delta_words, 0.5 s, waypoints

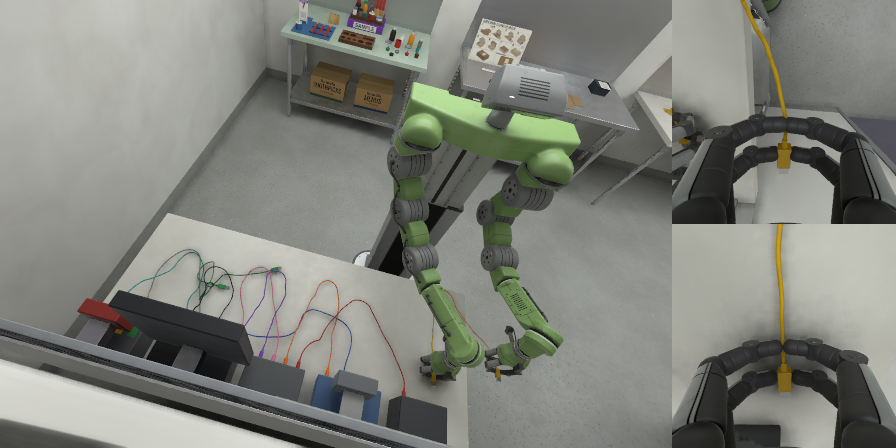R 498 1124 199, -1 100 -6, 98 0 -19, 0, tips 18 -8 131, 18 7 132, -18 15 131, -18 -14 131. L 693 1052 206, -3 99 -12, 99 1 -17, 0, tips 18 6 129, 18 -3 129, -18 -12 130, -18 14 130. Base. Camera 1124, 11 81 58, 99 -14 0

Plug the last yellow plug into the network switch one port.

R up 3 tipaway 0 open 1t500523479i500467468m500465471r500535470 L left 3 up 3 away 2 tipaway 0 open 1t500480483i500531471m500532471r500467471 B500500500
